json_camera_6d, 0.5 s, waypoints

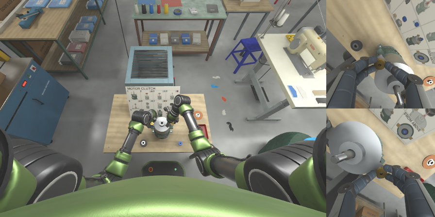R 62 105 937, 1 46 89, 71 -63 32, 16, tips 0 -17 145, 12 15 147, -12 16 147. L -79 103 938, -1 45 89, 63 -69 36, 15, tips 0 17 145, 12 -15 146, -12 -16 146. Base. Head 0 63. Camera 1824, 0 -45 -89
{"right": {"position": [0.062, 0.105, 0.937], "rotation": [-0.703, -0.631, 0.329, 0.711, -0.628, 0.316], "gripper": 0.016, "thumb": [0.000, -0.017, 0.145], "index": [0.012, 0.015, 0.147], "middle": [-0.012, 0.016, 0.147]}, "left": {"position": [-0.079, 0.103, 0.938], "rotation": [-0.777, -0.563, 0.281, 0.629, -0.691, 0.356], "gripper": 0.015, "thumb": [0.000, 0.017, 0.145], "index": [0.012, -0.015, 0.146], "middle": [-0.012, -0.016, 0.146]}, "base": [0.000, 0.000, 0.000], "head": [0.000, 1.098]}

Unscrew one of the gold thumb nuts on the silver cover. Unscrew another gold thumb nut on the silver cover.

{"right": {"position": [0.062, 0.103, 0.936], "rotation": [0.151, -0.882, 0.447, 0.988, 0.133, -0.072], "gripper": 0.030, "thumb": [0.000, -0.024, 0.145], "index": [0.012, 0.023, 0.147], "middle": [-0.012, 0.023, 0.147]}, "left": {"position": [-0.078, 0.105, 0.935], "rotation": [0.031, -0.891, 0.453, 0.999, 0.030, -0.009], "gripper": 0.030, "thumb": [0.000, 0.025, 0.145], "index": [0.012, -0.022, 0.146], "middle": [-0.012, -0.023, 0.146]}, "base": [0.000, 0.000, 0.000], "head": [0.000, 1.098]}
